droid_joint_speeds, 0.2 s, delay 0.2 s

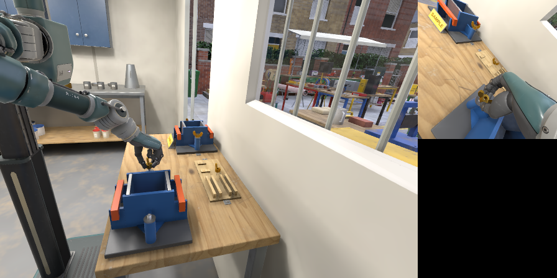R joints 84 82 -121 127 32 -32 52, 403 -237 118, 0 2 -100, 92 39 1, 13, tips 16 32 124, 23 61 125, 7 59 125, -10 43 56, -22 41 51. Torso joints 828. Base. Camera 437 -885 478, 24 89 -38, 97 -24 6

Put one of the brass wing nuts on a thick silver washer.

[-0.05, -0.03, 0.00, -0.03, -0.08, 0.02, 0.07, 1.00, 0.000, 0.000, 0.000, 0.000, 0.000, 0.000, 0.000, 0.000, 0.000, 0.000, 0.000, 0.000, 0.000, 0.000, 0.000, 0.000, 0.000, 0.000, 0.00]
